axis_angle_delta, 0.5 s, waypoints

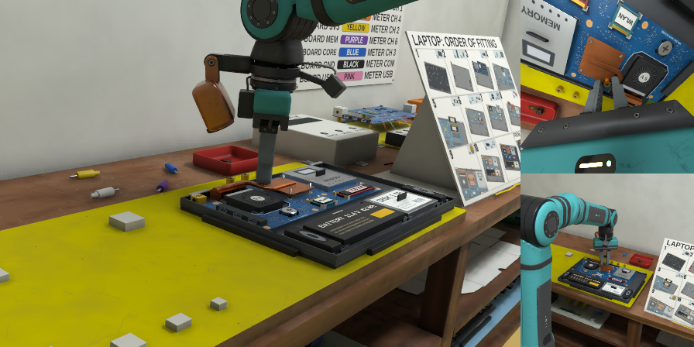R 625 -114 856, 0 -1 -100, -40 92 0, 18. Camera 317 675 1086, 36 -90 -27, -91 -39 10

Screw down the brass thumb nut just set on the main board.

position: 0.1 0.0 0.0; rotation: 0.01 0.01 1.00 69.6
